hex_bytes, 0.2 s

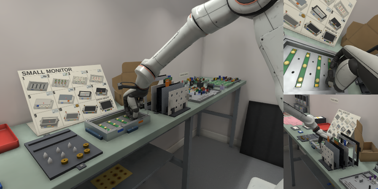R -61 333 798, -4 100 1, -41 -3 91, 0, tips 24 51 154, 27 78 156, 9 64 89, -14 61 80, -31 60 72. Base. Camera 339, 0 25 97, 100 2 0

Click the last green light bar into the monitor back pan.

80480878C7F7816860FFF800800800800800800800800800800800800800800800800800800
